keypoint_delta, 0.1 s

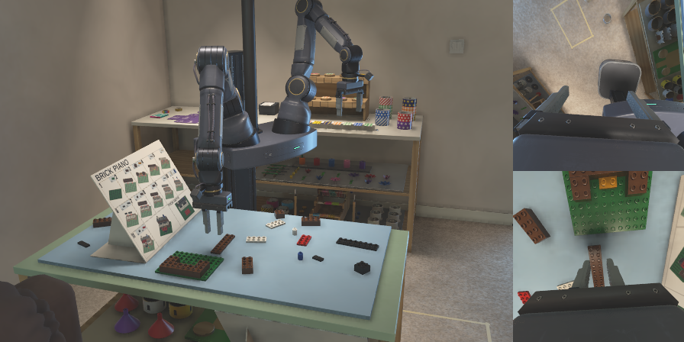R -148 636 1388, 0 100 -1, -94 0 34, 30. L 363 402 1987, 0 100 0, -76 0 -65, 110. Base. Camera 719, -1 31 95, 100 3 0

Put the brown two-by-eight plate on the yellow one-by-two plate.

R520524532501500502501500502 L500500500500500500500500500 B500500500
